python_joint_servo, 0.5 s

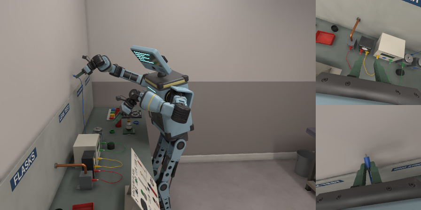R joints 119 29 -77 81 52 -93 62, 640 -222 1359, 77 -26 -58, -31 -95 1, 13. L joints 113 71 -86 126 73 -73 48, 472 300 1174, 63 -10 -77, -17 -99 -1, 31. Torso joints 504. Base. Camera 779 1719 1776, -37 -87 -32, -93 38 2
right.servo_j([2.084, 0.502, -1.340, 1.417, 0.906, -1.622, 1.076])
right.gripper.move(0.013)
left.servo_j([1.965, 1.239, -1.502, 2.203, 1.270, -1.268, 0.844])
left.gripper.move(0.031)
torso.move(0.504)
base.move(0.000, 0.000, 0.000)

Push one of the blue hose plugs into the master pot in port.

right.servo_j([2.222, 0.380, -1.272, 1.174, 0.993, -1.550, 0.834])
right.gripper.move(0.000)
